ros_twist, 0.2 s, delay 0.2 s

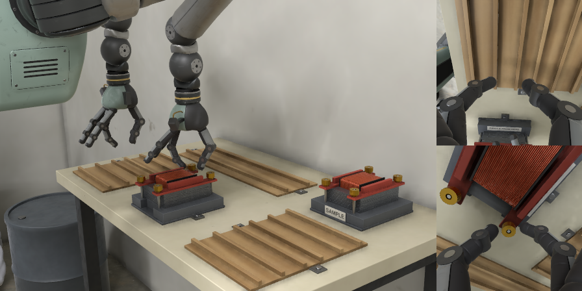R 423 26 76, 1 0 -100, -65 76 0, 28, tips 0 -24 145, 23 102 129, 0 22 147, -23 102 129. L 353 254 100, 0 0 -100, 100 1 0, 33, tips 0 26 145, 23 -102 129, 0 -25 147, -23 -102 129. Base. Camera -221 -1081 470, 53 81 -27, 83 -55 -3

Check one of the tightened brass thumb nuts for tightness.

right_twist: {linear: {x: 0.000, y: 0.000, z: 0.000}, angular: {x: 0.00, y: 0.00, z: 0.00}}
right_gripper: {position: 0.000}
right_thumb: {thumb_x: 0.000, thumb_y: 0.004, thumb_z: -0.012}
right_index: {index_x: 0.000, index_y: -0.010, index_z: 0.008}
right_middle: {middle_x: 0.000, middle_y: -0.027, middle_z: -0.022}
right_ring: {ring_x: 0.000, ring_y: -0.008, ring_z: 0.010}
left_twist: {linear: {x: 0.000, y: 0.000, z: 0.000}, angular: {x: 0.00, y: 0.00, z: 0.00}}
left_gripper: {position: 0.034}
left_thumb: {thumb_x: 0.000, thumb_y: 0.000, thumb_z: 0.000}
left_index: {index_x: 0.000, index_y: 0.000, index_z: 0.000}
left_middle: {middle_x: 0.000, middle_y: 0.000, middle_z: 0.000}
left_ring: {ring_x: 0.000, ring_y: 0.000, ring_z: 0.000}
cmd_vel: {linear: {x: 0.000, y: 0.000}, angular: {z: 0.00}}
